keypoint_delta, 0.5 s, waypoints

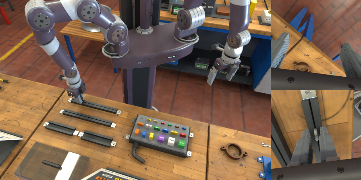R -304 819 664, 0 100 0, 29 0 96, 18. L 402 638 643, 0 100 0, 96 0 29, 94. Base. Camera 855, 0 74 67, 100 0 0

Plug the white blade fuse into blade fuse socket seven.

R501500500504501517493501483 L500500500 B500500500
